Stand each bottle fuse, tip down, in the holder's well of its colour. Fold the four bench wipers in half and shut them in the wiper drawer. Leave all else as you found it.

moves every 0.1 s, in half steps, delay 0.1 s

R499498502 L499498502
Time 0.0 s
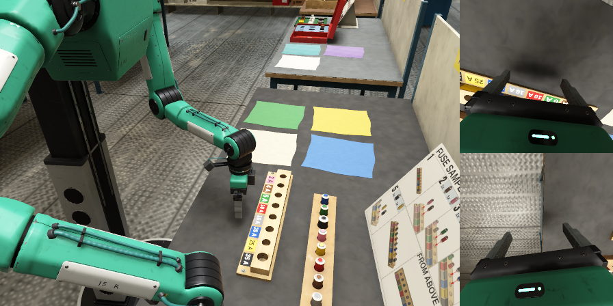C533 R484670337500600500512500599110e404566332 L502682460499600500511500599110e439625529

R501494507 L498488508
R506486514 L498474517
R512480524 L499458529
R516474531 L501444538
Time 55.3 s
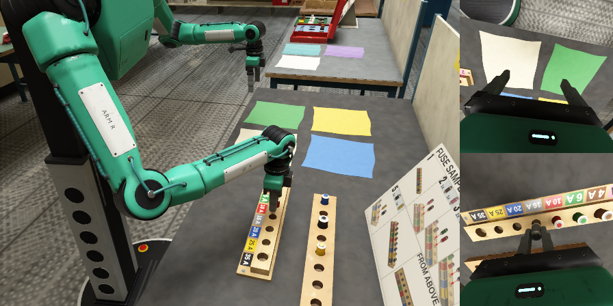C533 R526671443500600500527500596020e450612388 L520637591500600500526500596110e434590627

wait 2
R498502499
R498506499
R498508499499500497500
R498508499
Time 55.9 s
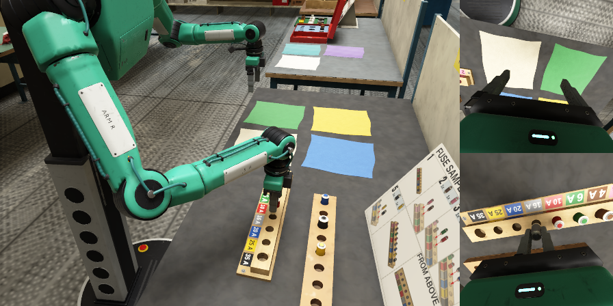C533 R526672443500600500527500596020e450612389 L520637591500600500526500596110e434590627

R498508499
R498510499
R498510499
R498510499
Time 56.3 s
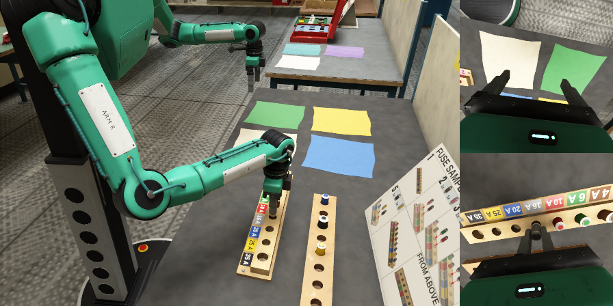C533 R526675443501600500527500596020e450613389 L520637591500600500526500596110e434590627

R499508497
R499510497
R498510499
R498510499
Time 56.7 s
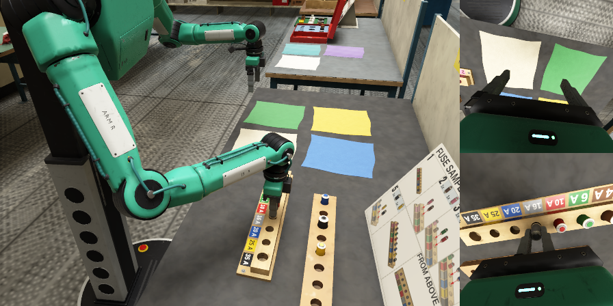C533 R526677443501600500527500596020e449613390 L520637591500600500526500596110e434590627

R498508499
R498508499
R498508499
R498508499
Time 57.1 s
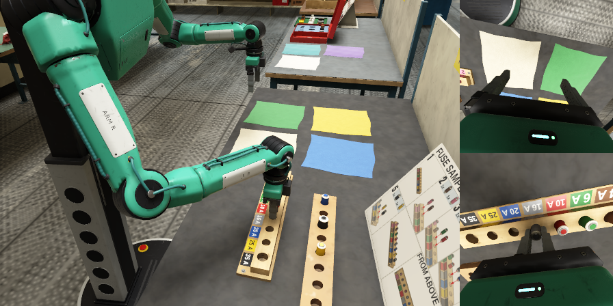C533 R526679443501600500527500596020e449613391 L520637591500600500526500596110e434590627

R498506499
R498504499
R498498499
hold
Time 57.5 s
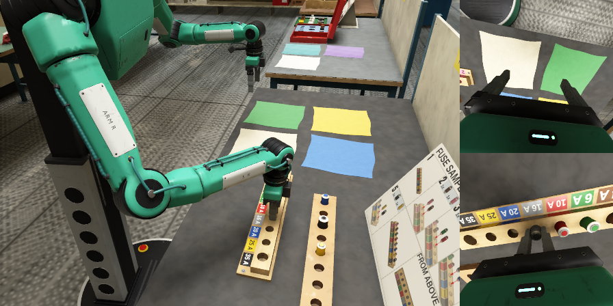C533 R526680443501600500527500596020e449614391 L520637591500600500526500596110e434590627

hold
hold
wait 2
R498498499500500500517
hold
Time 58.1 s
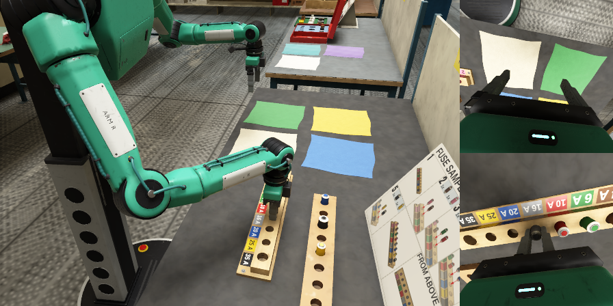C533 R526680443501600500527500596020e449614391 L520637591500600500526500596110e434590627

hold
hold
hold
hold
